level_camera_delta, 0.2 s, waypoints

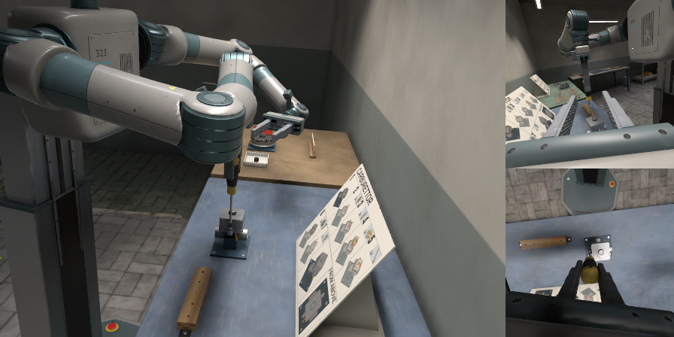R -26 411 1003, 1 100 0, 34 0 94, 33. L 59 374 1207, -45 3 -89, -89 -1 45, 56. Base. Camera 660, 2 37 93, 100 -6 0

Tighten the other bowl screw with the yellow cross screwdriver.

R499494500499488500467 L500500500 B500500500
